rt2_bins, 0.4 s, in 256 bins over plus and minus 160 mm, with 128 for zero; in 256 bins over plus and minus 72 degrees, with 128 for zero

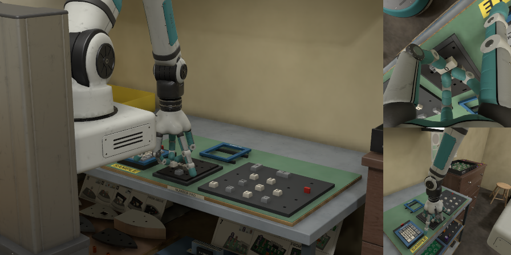R 463 162 51, 0 0 -100, 99 10 0, 16, tips 0 -16 133, 95 -31 143, 9 13 133, -10 12 133, -100 -32 140. Base. Camera -658 -990 640, 69 66 -29, 69 -72 0

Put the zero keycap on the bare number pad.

0 128 127 126 128 128 128 253 128 130 126 128 128 128 127 126 126 130 127 126 128 128 128 128 128 128
